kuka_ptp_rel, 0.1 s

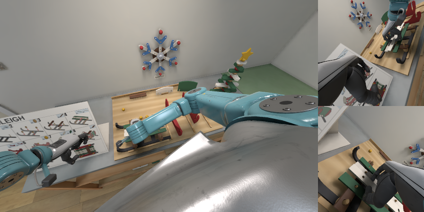R joints 50 26 -90 112 14 -96 103, 379 -91 75, -5 0 -100, 95 -30 -4, 9, tips 18 30 107, 18 63 108, 6 44 63. L joints 62 58 -83 123 50 -48 27, 399 157 166, 0 -1 -100, -70 71 0, 27, tips 16 -18 107, 16 -76 108, 6 -43 74. Torso joints 423. Base. Head -35 52. Camera 96 -43 652, 51 -35 -79, -57 -82 0

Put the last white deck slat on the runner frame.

R: PTP_REL {A1 -0.07, A2 -0.04, A3 -0.04, A4 -0.09, A5 -0.08, A6 0.06, A7 0.02}
R: GRIP(0.0)
